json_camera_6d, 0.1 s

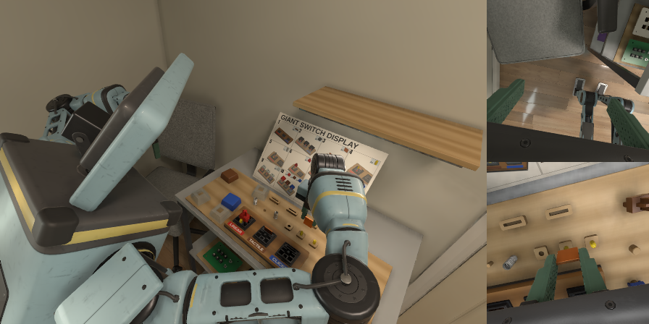R 211 179 718, -4 80 60, 74 43 -52, 29. L -386 -52 929, -5 80 60, 74 43 -52, 110. Base. Camera 658, 5 -80 -60
{"right": {"position": [0.211, 0.179, 0.718], "rotation": [0.672, -0.423, 0.608, 0.739, 0.427, -0.521], "gripper": 0.029}, "left": {"position": [-0.386, -0.052, 0.929], "rotation": [0.673, -0.421, 0.607, 0.738, 0.433, -0.518], "gripper": 0.110}, "base": [0.000, 0.000, 0.000]}

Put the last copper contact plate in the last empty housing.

{"right": {"position": [0.173, 0.206, 0.680], "rotation": [0.673, -0.420, 0.609, 0.739, 0.429, -0.520], "gripper": 0.026}, "left": {"position": [-0.386, -0.052, 0.929], "rotation": [0.673, -0.422, 0.607, 0.738, 0.434, -0.517], "gripper": 0.110}, "base": [0.000, 0.000, 0.000]}
